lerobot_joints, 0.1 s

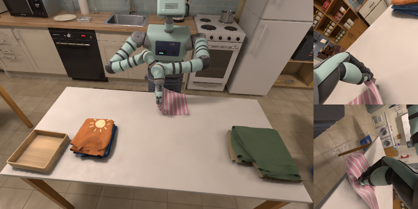R joints 59 47 -44 141 86 -92 24, 367 -37 913, 34 0 -94, 0 100 0, 0, tips 11 37 105, 18 39 105, 3 41 107. L joints 98 24 -76 82 84 -106 126, 589 -37 913, 3 1 -100, -98 -21 -4, 0, tips 11 -39 103, 18 -38 104, 3 -38 106. Torso joints 186. Base. Camera 1323 -4 1610, -72 -4 -70, -8 100 2
{"right_j1.pos": 58.9, "right_j2.pos": 46.7, "right_j3.pos": -43.6, "right_j4.pos": 141.1, "right_j5.pos": 86.0, "right_j6.pos": -91.8, "right_j7.pos": 23.8, "right_grip.pos": 0, "right_thumb_x.pos": 10.6, "right_thumb_y.pos": 37.1, "right_thumb_z.pos": 105.0, "right_index_x.pos": 18.3, "right_index_y.pos": 39.5, "right_index_z.pos": 104.6, "right_middle_x.pos": 3.0, "right_middle_y.pos": 41.5, "right_middle_z.pos": 106.5, "left_j1.pos": 98.4, "left_j2.pos": 24.3, "left_j3.pos": -75.9, "left_j4.pos": 82.4, "left_j5.pos": 83.7, "left_j6.pos": -106.3, "left_j7.pos": 125.7, "left_grip.pos": 0, "left_thumb_x.pos": 11.2, "left_thumb_y.pos": -39.4, "left_thumb_z.pos": 103.1, "left_index_x.pos": 17.9, "left_index_y.pos": -38.2, "left_index_z.pos": 104.1, "left_middle_x.pos": 3.2, "left_middle_y.pos": -38.1, "left_middle_z.pos": 105.5, "t1.pos": 185.9, "forward.pos": 0.0, "left.pos": 0.0, "turn_left.pos": 0.0}

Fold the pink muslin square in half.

{"right_j1.pos": 54.4, "right_j2.pos": 49.9, "right_j3.pos": -41.6, "right_j4.pos": 142.1, "right_j5.pos": 85.7, "right_j6.pos": -89.4, "right_j7.pos": 19.4, "right_grip.pos": 0, "right_thumb_x.pos": 17.7, "right_thumb_y.pos": 73.7, "right_thumb_z.pos": 83.9, "right_index_x.pos": 14.3, "right_index_y.pos": 17.2, "right_index_z.pos": 90.9, "right_middle_x.pos": 4.7, "right_middle_y.pos": 27.0, "right_middle_z.pos": 97.6, "left_j1.pos": 98.3, "left_j2.pos": 20.5, "left_j3.pos": -76.5, "left_j4.pos": 78.5, "left_j5.pos": 82.0, "left_j6.pos": -105.1, "left_j7.pos": 125.6, "left_grip.pos": 0, "left_thumb_x.pos": 17.2, "left_thumb_y.pos": -68.4, "left_thumb_z.pos": 85.1, "left_index_x.pos": 14.7, "left_index_y.pos": -16.9, "left_index_z.pos": 91.3, "left_middle_x.pos": 4.7, "left_middle_y.pos": -26.6, "left_middle_z.pos": 97.9, "t1.pos": 186.8, "forward.pos": 0.0, "left.pos": -0.1, "turn_left.pos": 0.0}
